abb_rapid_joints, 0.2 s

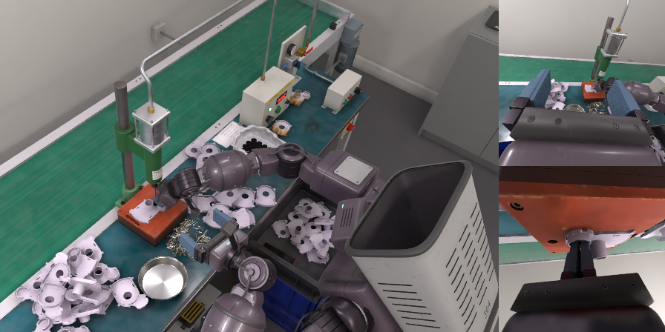R joints 128 31 -74 62 -120 65 -132, 931 93 91, 54 17 -83, -30 96 1, 3. L joints 59 93 45 140 62 -78 -129, 600 312 472, 99 -13 -7, -14 -99 -4, 94. Torso joints 38. Camera 219 859 1427, 31 -60 -73, -82 -57 11
T_ROB_R: MoveAbsJ [128.0,30.5,-74.5,62.2,-119.7,64.5,-131.7], vmax, fine, tool0;
T_ROB_R: g_MoveTo 3.4;
T_ROB_L: MoveAbsJ [58.6,92.8,45.2,139.9,62.4,-78.3,-129.1], vmax, fine, tool0;
T_ROB_L: g_MoveTo 94.0;
Set_torso [38.5];

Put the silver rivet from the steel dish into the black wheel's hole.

T_ROB_R: MoveAbsJ [127.9,30.1,-74.5,61.2,-119.2,64.5,-132.3], vmax, fine, tool0;
T_ROB_R: g_MoveTo 0.0;
T_ROB_L: MoveAbsJ [58.6,92.9,45.1,139.8,62.4,-78.2,-129.1], vmax, fine, tool0;
